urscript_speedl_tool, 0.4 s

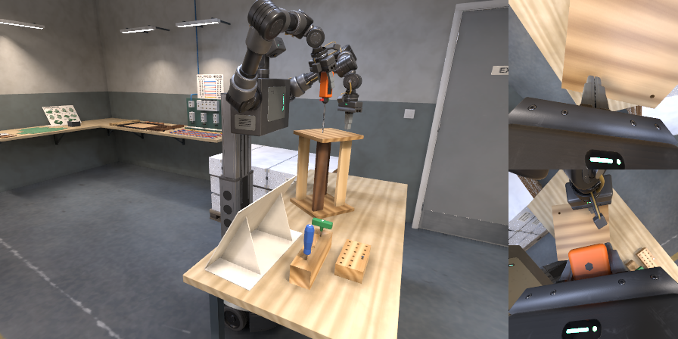R 321 15 1279, 37 90 23, 54 -1 -84, 42. L 452 207 1347, 0 100 0, -45 0 89, 0. Base. Camera 636, 0 30 95, 100 -1 0

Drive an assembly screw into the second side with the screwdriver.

speedl(in_tool([0.003, -0.015, 0.011, 0.01, 0.00, -0.03]), a=5) # right
rq_move(181) # right
speedl(in_tool([0.000, 0.000, 0.000, 0.00, 0.00, 0.00]), a=5) # left
rq_move(243) # left
set_base([0.000, 0.000, 0.000])
